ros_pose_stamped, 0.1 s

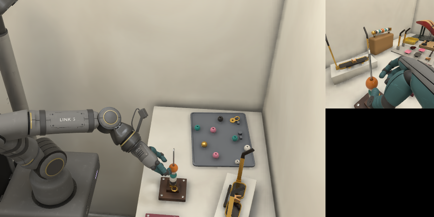R 447 -66 929, 66 26 -71, 37 -93 1, 15, tips 14 20 91, 15 58 92, 6 37 61. Base. Camera 489 -868 1824, -6 76 -65, 100 7 0
pose: {position: {x: 0.4471, y: -0.0656, z: 0.9291}, orientation: {x: -0.907, y: -0.174, z: -0.378, w: 0.069}}
gripper: {position: 0.0154}
thumb: {thumb_x: 0.0137, thumb_y: 0.0197, thumb_z: 0.0908}
index: {index_x: 0.0145, index_y: 0.0585, index_z: 0.0922}
middle: {middle_x: 0.0056, middle_y: 0.0368, middle_z: 0.0612}
base: {forward: 0.0000, left: 0.0000, turn_left: 0.000}

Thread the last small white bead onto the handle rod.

pose: {position: {x: 0.4225, y: -0.0291, z: 0.9399}, orientation: {x: -0.910, y: -0.161, z: -0.379, w: 0.056}}
gripper: {position: 0.0151}
thumb: {thumb_x: 0.0137, thumb_y: 0.0199, thumb_z: 0.0909}
index: {index_x: 0.0145, index_y: 0.0580, index_z: 0.0923}
middle: {middle_x: 0.0056, middle_y: 0.0365, middle_z: 0.0621}
base: {forward: 0.0001, left: 0.0001, turn_left: -0.001}
